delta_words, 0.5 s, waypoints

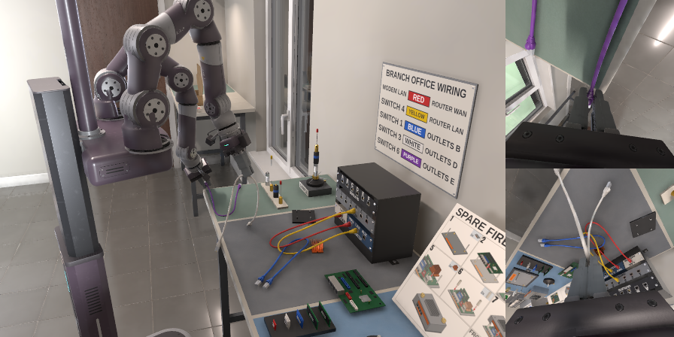R -25 487 1176, 38 91 -15, 36 0 93, 4. L -211 702 1578, 23 83 51, -88 40 -27, 12. Base. Camera 735, -1 38 93, 100 2 0

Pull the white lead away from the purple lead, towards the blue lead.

R right 16 up 52 away 59 cw 2 close 4 L right 0 close 12 B500500500
